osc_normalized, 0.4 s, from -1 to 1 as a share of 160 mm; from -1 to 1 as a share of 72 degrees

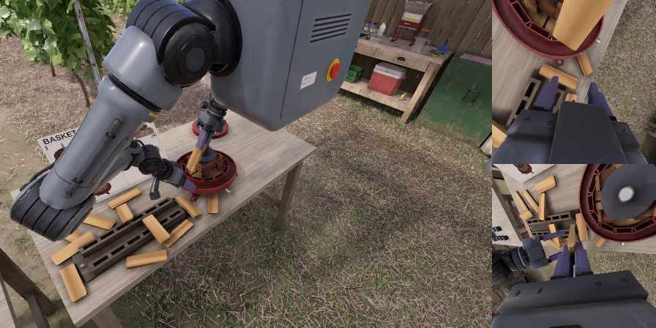R 303 -10 1044, 5 47 -88, -2 -88 -47, 11. L 266 104 934, -5 -52 -85, -95 -25 21, 59. Base. Camera -317 477 1610, 49 -60 -63, -73 -68 8

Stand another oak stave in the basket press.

[0.093, -0.622, 0.035, -0.218, 0.019, 0.011, 1.00, -0.197, -0.477, -0.307, 0.322, 0.073, 0.318, -0.25, 0.000, 0.000, 0.000]
